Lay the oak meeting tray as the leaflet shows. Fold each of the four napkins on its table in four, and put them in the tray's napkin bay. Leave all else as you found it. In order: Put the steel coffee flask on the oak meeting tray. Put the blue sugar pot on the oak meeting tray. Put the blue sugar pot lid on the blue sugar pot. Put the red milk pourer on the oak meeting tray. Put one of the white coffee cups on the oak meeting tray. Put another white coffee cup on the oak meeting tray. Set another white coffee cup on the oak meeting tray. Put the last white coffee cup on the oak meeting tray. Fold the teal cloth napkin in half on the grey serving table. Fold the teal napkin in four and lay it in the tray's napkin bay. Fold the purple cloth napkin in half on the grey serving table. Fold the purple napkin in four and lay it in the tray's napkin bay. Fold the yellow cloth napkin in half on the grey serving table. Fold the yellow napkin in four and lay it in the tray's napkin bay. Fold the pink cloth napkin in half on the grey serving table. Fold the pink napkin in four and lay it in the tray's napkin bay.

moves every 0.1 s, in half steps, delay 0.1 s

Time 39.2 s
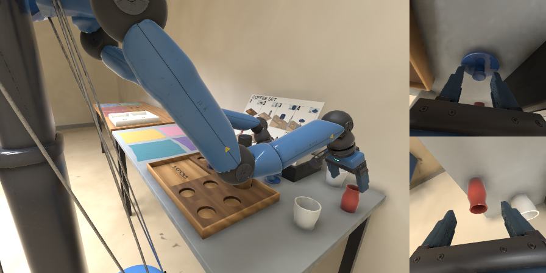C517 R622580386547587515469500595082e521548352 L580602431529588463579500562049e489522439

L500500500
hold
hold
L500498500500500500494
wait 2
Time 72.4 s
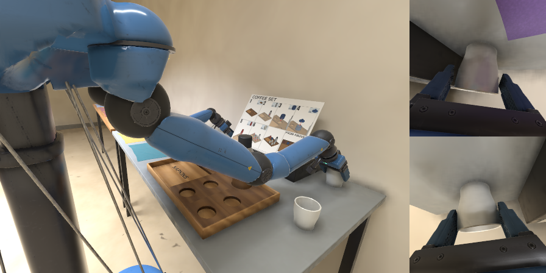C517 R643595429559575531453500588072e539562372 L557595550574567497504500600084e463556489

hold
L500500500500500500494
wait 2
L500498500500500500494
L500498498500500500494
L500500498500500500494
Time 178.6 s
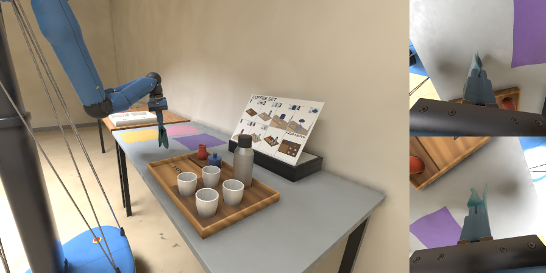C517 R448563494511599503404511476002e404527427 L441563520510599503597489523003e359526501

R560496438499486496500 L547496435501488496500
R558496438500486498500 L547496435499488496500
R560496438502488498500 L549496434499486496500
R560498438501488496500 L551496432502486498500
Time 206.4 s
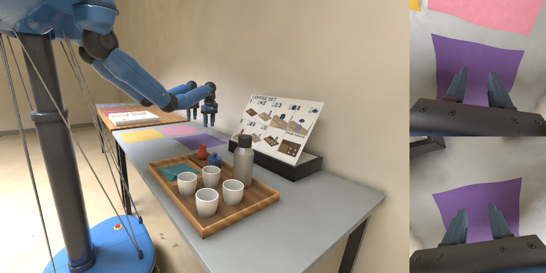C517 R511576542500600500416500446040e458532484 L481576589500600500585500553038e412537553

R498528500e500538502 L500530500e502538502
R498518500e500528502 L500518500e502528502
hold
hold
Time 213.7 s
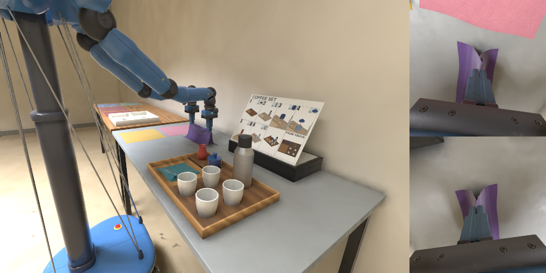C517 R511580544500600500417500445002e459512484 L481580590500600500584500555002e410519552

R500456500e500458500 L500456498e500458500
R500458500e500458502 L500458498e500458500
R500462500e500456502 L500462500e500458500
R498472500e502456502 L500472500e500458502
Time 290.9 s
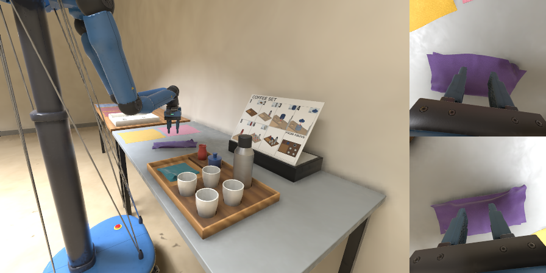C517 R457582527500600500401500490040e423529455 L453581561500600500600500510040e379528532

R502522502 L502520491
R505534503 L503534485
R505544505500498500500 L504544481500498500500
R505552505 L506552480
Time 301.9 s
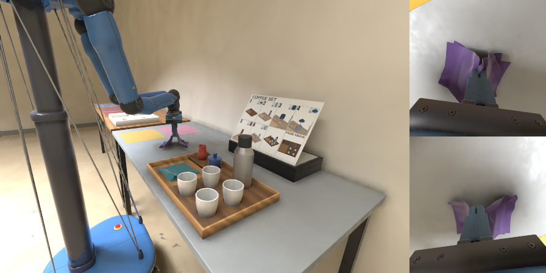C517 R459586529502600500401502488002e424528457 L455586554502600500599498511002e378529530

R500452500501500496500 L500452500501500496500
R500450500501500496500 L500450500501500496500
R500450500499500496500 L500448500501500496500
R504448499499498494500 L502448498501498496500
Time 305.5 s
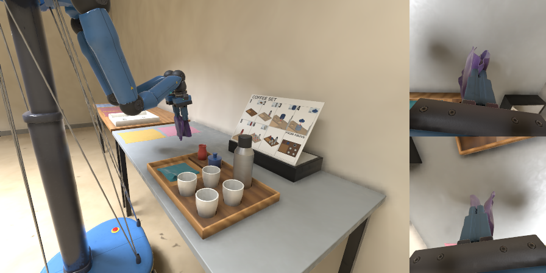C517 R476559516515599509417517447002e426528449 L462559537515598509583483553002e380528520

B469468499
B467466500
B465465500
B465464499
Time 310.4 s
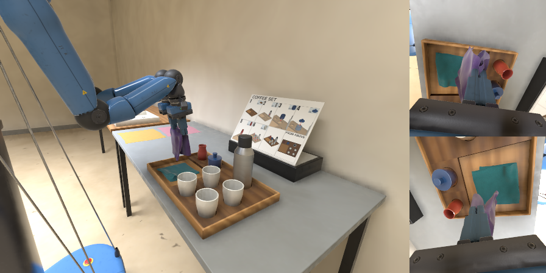C517 R483560450516598511418519447002e420527389 L469560471517598510583480553002e382523461

R547510482 L547510482501500496500
R541514489501500496500 L541514489501500496500
R536516496503500495500 L536518494501500496500
R533518499 L532518497501500496500
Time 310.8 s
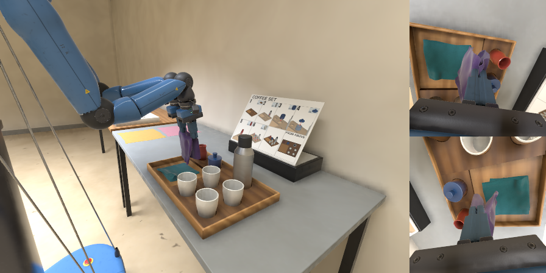C517 R494563446518598511418522447002e424526389 L480562467518598512582478553002e390518459

R526516498502500498500 L526516498502500498500
R518510498501500496500 L520510500502500498500
R510504500
hold
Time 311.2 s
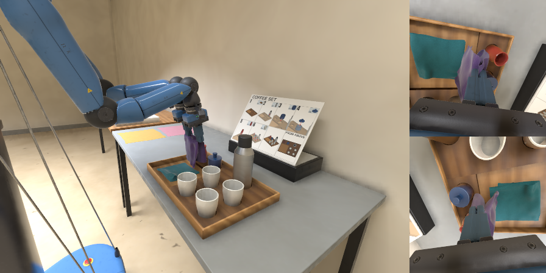C517 R500566445520597513418524447002e426526389 L486566467520597513582476552002e394515459

hold
L498500500
hold
hold
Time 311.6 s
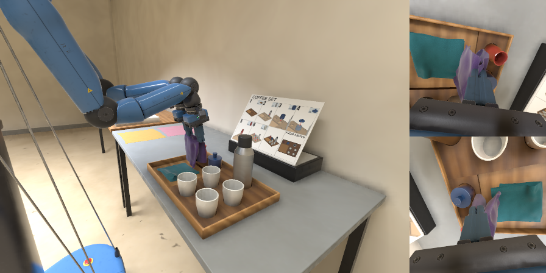C517 R500566445521597513419524447002e426526389 L486566467521597513582476552002e394515459

hold
L500500502
hold
hold
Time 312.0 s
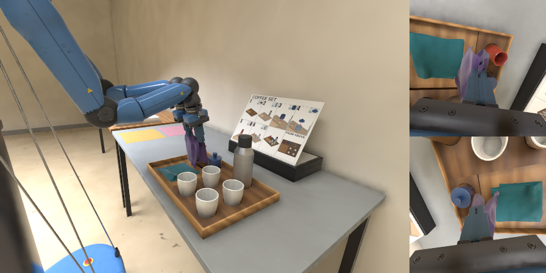C517 R500566445521597513419524447002e426526389 L486566467521597513582476552002e394515459

hold
hold
hold
hold
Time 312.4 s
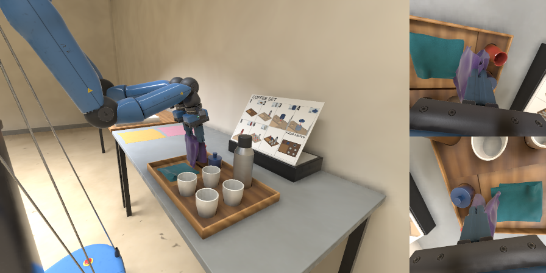C517 R500566446521597513419524447002e426526389 L486566467521597513582476552002e394515459

hold
hold
hold
hold
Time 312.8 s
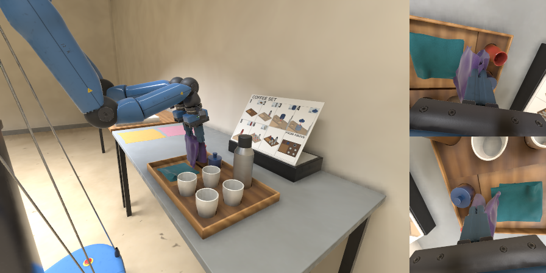C517 R500566445521597513419524447002e426526389 L486566467521597513582476552002e394515459

hold
R500508498 L500508498
R498518498 L498518498
R493528495 L493528495
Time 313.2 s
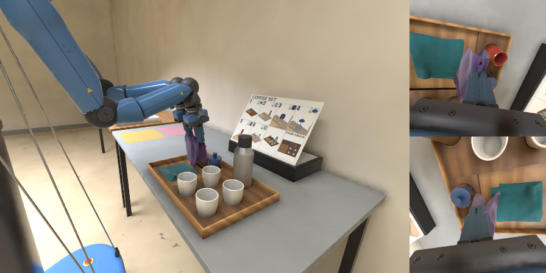C517 R500567445521597513419524447002e426526389 L486567467521597513582476552002e394515459

R486532493502500498500 L486532493502500498500
R474528483503500495500 L474528485503500495500
R464520475505498495500 L462520477505500493500
R459518472505498493500 L460516474505500493500
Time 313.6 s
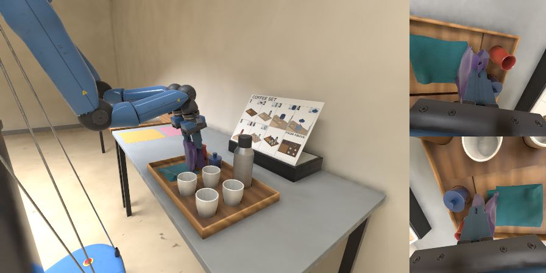C517 R496574443523596514419527448002e419529384 L482574464523596514581473552002e387520457

R459520472505500493500 L459520472505500493500
R462524475505500493500 L460526476505500493500
R465528479504500491500 L464530477505498493500
R467532478506500491500 L467532478506500491500
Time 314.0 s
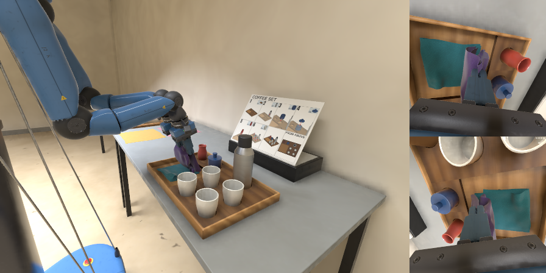C517 R488578438527595517421532448002e411531377 L474578459528595517580468551002e378525455

R467534478506500491500 L467534480506500491500
R467534478506500491500 L467534480507500492500
R467534478506500491500 L467532478505500493500
R469532478505500493500 L469532478504500491500
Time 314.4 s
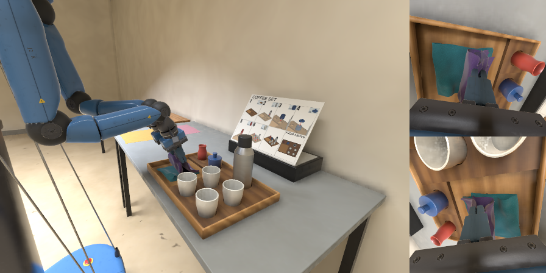C517 R481586433534592521423540450002e400533369 L467586455534592521577460550002e368528454

R472530482505500493500 L472532482505500493500
R476526485505500493500 L476526485505500495500
R481522486503500495500 L481522488503500495500
R481522488503500495500 L479522488503500495500
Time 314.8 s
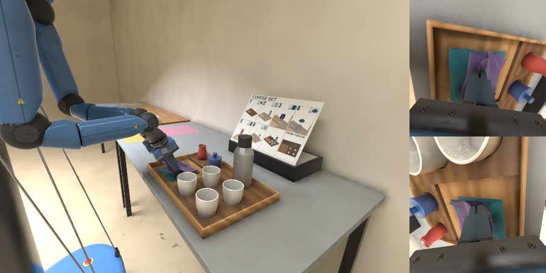C517 R474592429539589525426546452002e392532362 L461592450539589525575454548002e361530454

R481520488503500495500 L481522488503500495500
R483518489503500495500 L483518489501500496500
R488514492 L486514493501500496500
R493508495 L493506495
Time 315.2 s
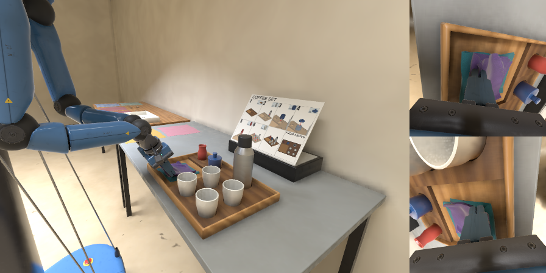C517 R470597426542587527427549453002e388532358 L457597448542587526573451547002e357531454

hold
hold
hold
hold
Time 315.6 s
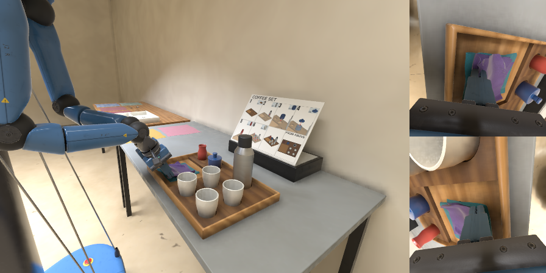C517 R470598426542587527427550453002e387531357 L456598447543586527573450547002e356531454

R500498500500500500520 L500500500500500500520
hold
hold
hold
hold
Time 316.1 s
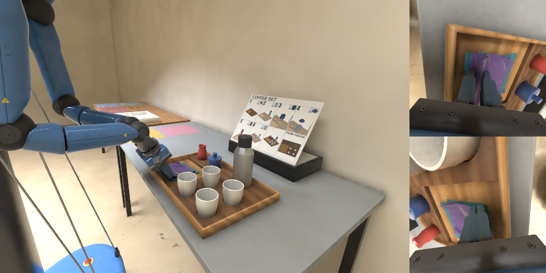C517 R470598426542587527427550453006e387531357 L456598447543586527573450547022e356531454

hold
hold
hold
R495494497 L495492497
R491486494 L491484494
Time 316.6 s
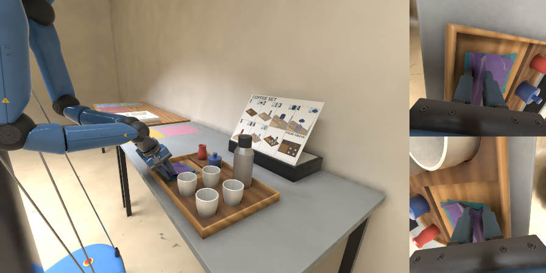C517 R470598426542587527427550453022e387531357 L456598447543586527573450547022e356531454

R483478489 L484478491
R481470488 L479472490
R484464491 L482466492500500502500
R486462493497500505507 L485462497497500505506
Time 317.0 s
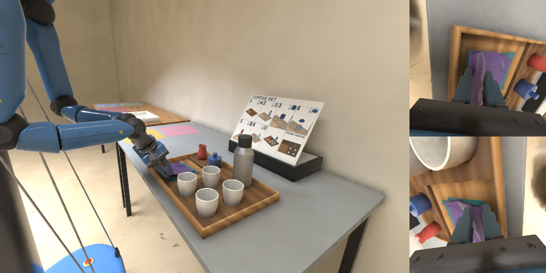C517 R466592423542587527427550453022e383530353 L452592445543587527573450547022e352532455

R496456501494500509500 L491456508494500509500
R506450509491500514513 L498450521491500514513
R514444516488500519500 L501444533488500519500
R516442519486500521517 L501440543486500521507
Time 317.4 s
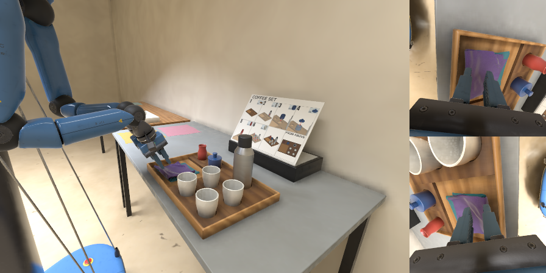C517 R466582424534591522424541450024e388532358 L450582448535591522577459549035e353532455

R514444526486500521500 L495444554488500521500
R509452533486500521500 L489452564488500521500
R506464538488500519500 L483464573488500519500
R503472542489500517500 L476472581489500517500
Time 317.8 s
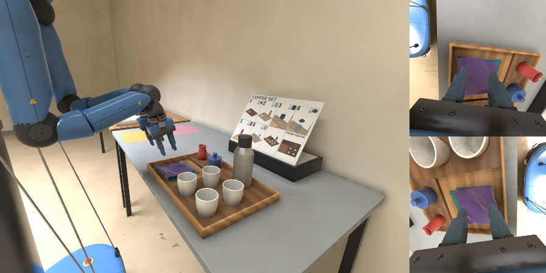C517 R468571429521597514419525447039e399533368 L449571459522597513581475552039e358531457

R499478543489500515500 L473480584491500516500
R497482544491500514500 L473484584493500514500
R499484541492500512500 L474486581493500514500
R500486537492500512500 L477486574494498511500
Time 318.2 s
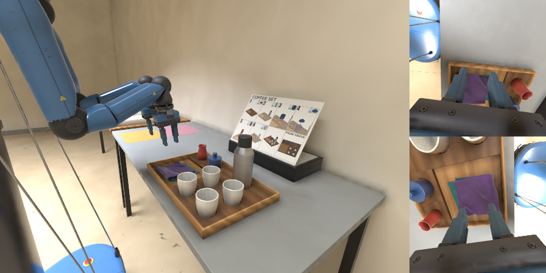C517 R468566440508600505417510446039e412531382 L443566479509599505584490553039e363530463

R498490531494500509500 L480488561496498509500
R500492527495500507500 L482492549496500509500
R500492518497500507500 L487492535497500507500
R499494513 L491494524499500504500
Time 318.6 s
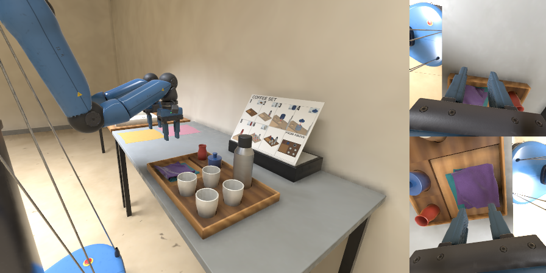C517 R468564446502600501416502445039e416529388 L439564491502600501584498554039e365529467

R499496506498500502500
L498498502
hold
R500500498
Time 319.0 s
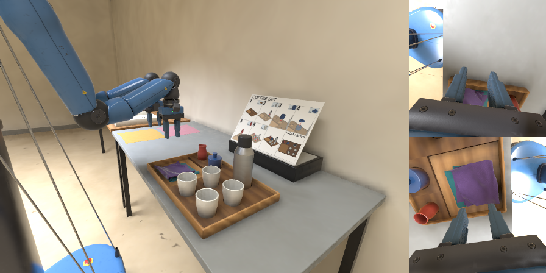C517 R468563448500600499416500445039e418528390 L438563494501600500584500554039e366529468

B501501500
B501504500
B501511500
B502519500
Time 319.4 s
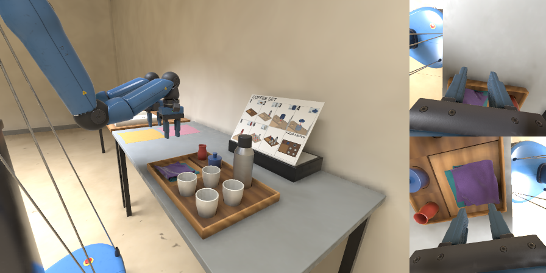C517 R468563448500600500416500445039e418528391 L438563495500600500584500554039e366529469

B503527500
B504534501
B504541501
B505546501
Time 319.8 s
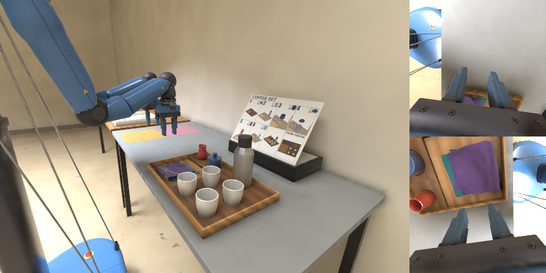C517 R462563460500600500416500445039e413528401 L432563507500600500584499554039e361529478

B505551500
B506555500
B506558500
B507561501
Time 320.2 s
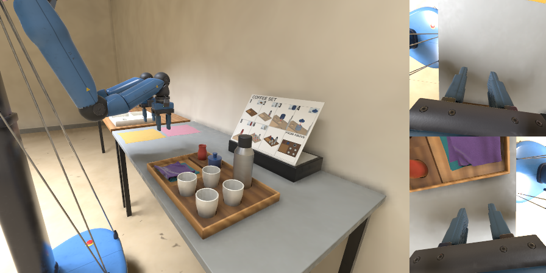C517 R450563484500600500416500445039e400528427 L420563531500600500584499554039e348529505

B507563501
B507564501
B507564501
B507563501
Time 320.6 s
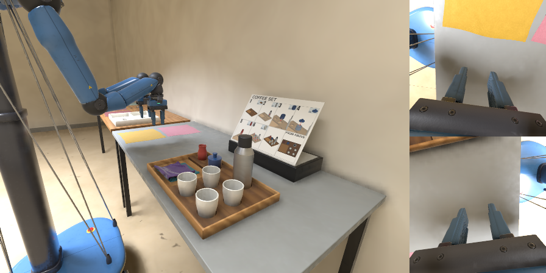C517 R437563511500600499417500445039e387528453 L407563557501600500584500555039e335529530

B507560500
B506557500
L502500498 B505554501
B505549501
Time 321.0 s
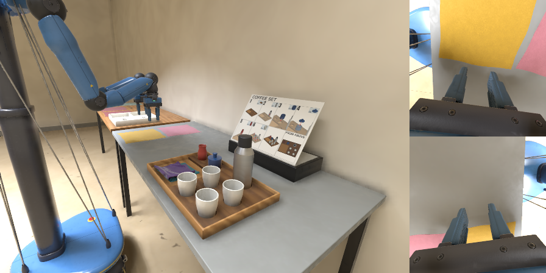C517 R427563531500600499417500445039e378528471 L396563578501600500584500555039e326529548

B505543500
B504537500
B503531500
B503524500
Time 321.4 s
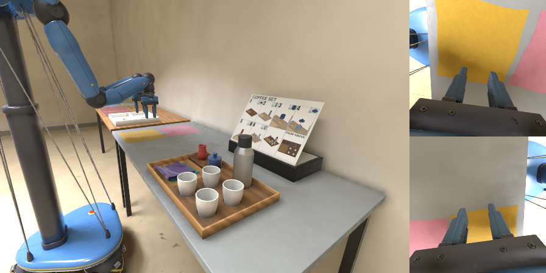C517 R418563548500600499417500445039e369528488 L388563595501600500584500555039e317529566

B502516500
B501508501
hold
hold
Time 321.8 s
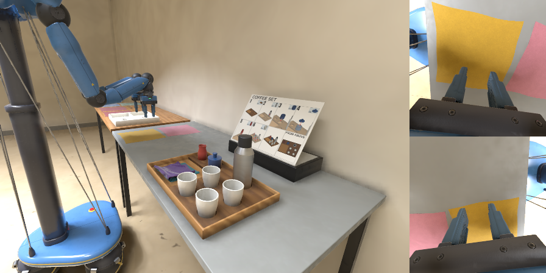C517 R415563554500600499417500445039e366528495 L385563601501600500584500555039e313529573

hold
hold
hold
hold
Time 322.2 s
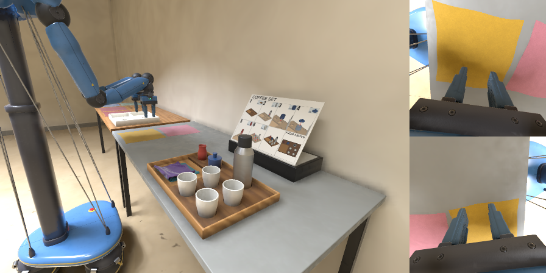C517 R416563553500600500417500445039e366528495 L385563600500600500584500555039e314529573

R493502508 L494502509
R489504515 L487502517
R483504524 L479504527
R474506532 L472506539
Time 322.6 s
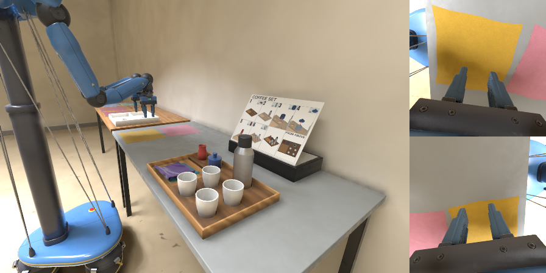C517 R413564557500600499417500445039e366528497 L382564604501600500584500555039e312529574

R468508542 L464510553
R465510546500502500500 L460512560500502500500
R466510544 L461510555
R471508537 L468508544
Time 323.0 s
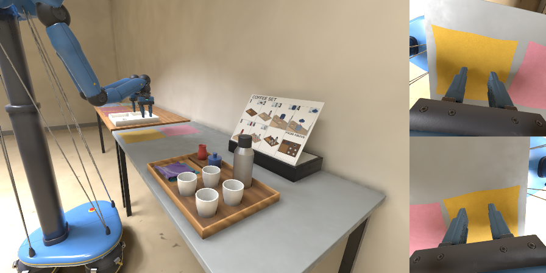C517 R407566565500600499416500445039e365527500 L375566614501600500584500554039e309529575

R479506525 L476506532
R487504515 L484502522
R493502508 L492500510
hold
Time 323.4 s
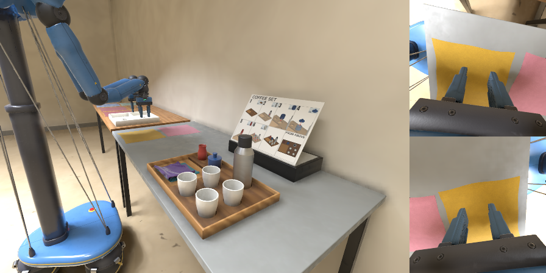C517 R403567570500600499416500445039e364526503 L371567621501600500584500554039e307530577

hold
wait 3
R502500498 L502498498
L501498496
hold
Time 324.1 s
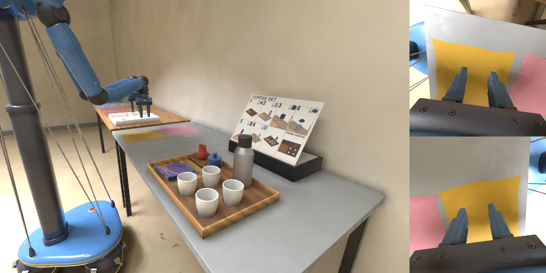C517 R403567570500600500416500445039e364526503 L371567621501600500584500554039e307530576

hold
hold
R500508500 L500510500
R498522500 L500524498
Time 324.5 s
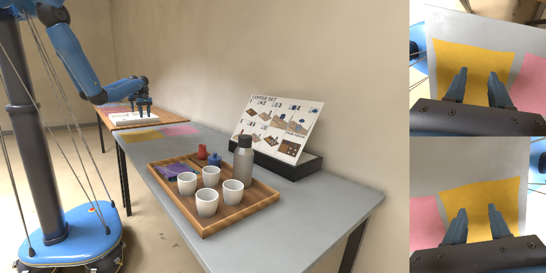C517 R403568570500600500416500445039e364526503 L371568620501600500584500554039e307530576

R498538498 L499538494
R498550500500498500500 L498550492500498500500
R496566501 L498566492
R497578503 L498578492
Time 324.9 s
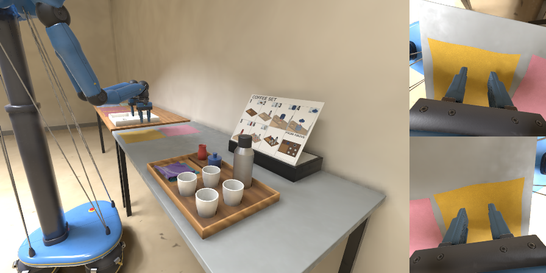C517 R402579570500600499417499445039e363527501 L371579619500600500584500555039e305530575

R496580501500498500500 L498580490500498500500
R496574501 L500576490
R498560500502498500500 L500562492
R498548502 L499548496502498498500
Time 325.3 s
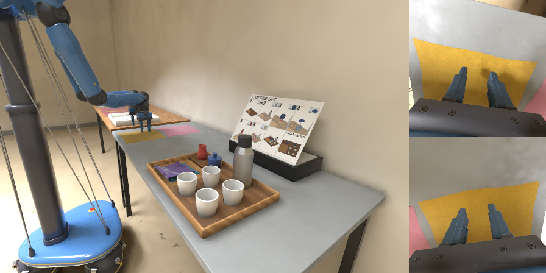C517 R402594570500600499417499444039e363527502 L370594617500600500583500556039e304531574

R500536500 L500536498
R500526500 L500528498500500500500
R500524500 L500524498
R498524500 L500522500
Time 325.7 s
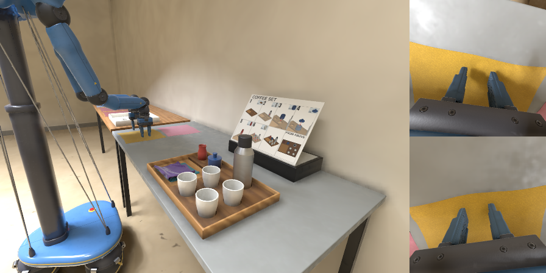C517 R402602571500600500418500443039e363526503 L370602617500600500583500556039e304531574

R500522498 L500522500
R500518500 L500518500
R500510500 L500510500
L500502500
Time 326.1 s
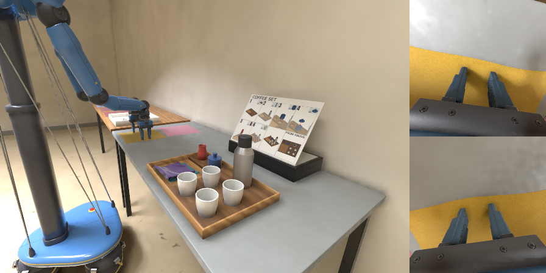C517 R402607571500600500418500443039e364526504 L370607617500600500583500556039e305531574

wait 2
R500500500500500500490 L500502500500500500490
R500500500500500500490 L500502500500500500490
R500502500500500500490 L500502498500500500490
L500504500500500500490
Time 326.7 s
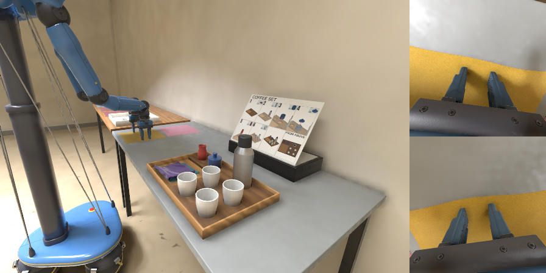C517 R402607570500600500418500443039e364526504 L370607617500600500583500556037e305530574

hold
R500502500500500500497
hold
hold
